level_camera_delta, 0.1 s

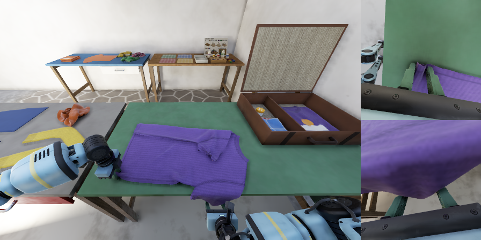R 158 665 170, 0 65 76, 100 0 0, 60. L -299 565 259, 0 100 0, -2 0 100, 26. Base. Head 0 41. Camera 1379, 0 66 75, 100 0 0

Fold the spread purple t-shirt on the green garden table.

R499500500499500500490 L500505504500500499496 B500500500 E500500
